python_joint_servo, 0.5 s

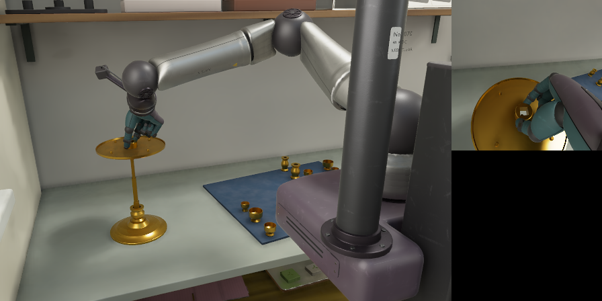R joints -3 68 75 90 68 -81 -41, 558 376 259, 24 35 -90, 82 -57 0, 13, tips 15 27 124, 15 66 125, 7 45 63, -10 43 56, -22 42 51. Torso joints 830. Base. Camera -417 456 569, 89 -31 -34, -33 -94 -1
arm.servo_j([-0.048, 1.193, 1.309, 1.565, 1.183, -1.420, -0.714])
arm.gripper.move(0.013)
arm.move_thumb(0.015, 0.027, 0.124)
arm.move_index(0.015, 0.066, 0.125)
arm.move_middle(0.007, 0.045, 0.063)
arm.move_ring(-0.010, 0.043, 0.056)
arm.move_little(-0.022, 0.042, 0.051)
torso.move(0.830)
base.move(0.000, 0.000, 0.000)

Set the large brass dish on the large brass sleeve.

arm.servo_j([-0.094, 1.351, 1.174, 1.562, 1.015, -1.357, -0.566])
arm.gripper.move(0.000)
arm.move_thumb(0.019, 0.061, 0.110)
arm.move_index(0.021, 0.034, 0.111)
arm.move_little(-0.021, 0.041, 0.051)
